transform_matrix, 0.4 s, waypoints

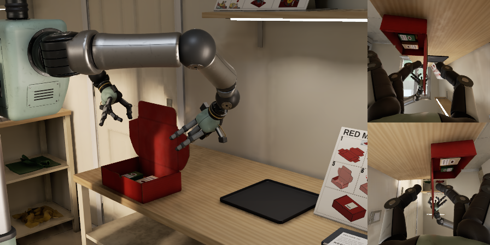R 568 -196 223, 6 70 -71, -100 5 -4, 30, tips 0 -25 145, 23 103 129, 0 23 147, -23 100 132. L 567 250 226, 7 -70 -71, 100 6 4, 30, tips 0 25 145, 23 -101 130, 0 -23 147, -23 -103 129. Base. Camera -541 -1432 685, 63 74 -24, 76 -65 -3
right matrix: -0.003 -0.998 0.064 0.568 -0.708 0.048 0.704 -0.196 -0.706 -0.043 -0.707 0.223; gripper: 0.030; thumb: 0.000 -0.025 0.145; index: 0.023 0.103 0.129; middle: 0.000 0.023 0.147; ring: -0.023 0.100 0.132
left matrix: -0.013 0.997 0.070 0.567 0.708 0.059 -0.704 0.250 -0.707 0.040 -0.706 0.226; gripper: 0.030; thumb: 0.000 0.025 0.145; index: 0.023 -0.101 0.130; middle: 0.000 -0.023 0.147; ring: -0.023 -0.103 0.129
base: 0.000 0.000 0.000

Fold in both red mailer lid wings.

right matrix: -0.017 -0.997 0.075 0.567 -0.708 0.065 0.703 -0.187 -0.706 -0.041 -0.707 0.222; gripper: 0.024; thumb: 0.000 -0.021 0.145; middle: 0.000 0.019 0.147; ring: -0.023 0.103 0.128
left matrix: -0.021 0.997 0.075 0.567 0.707 0.068 -0.704 0.244 -0.707 0.038 -0.706 0.224; gripper: 0.024; thumb: 0.000 0.021 0.145; index: 0.023 -0.102 0.130; middle: 0.000 -0.019 0.147
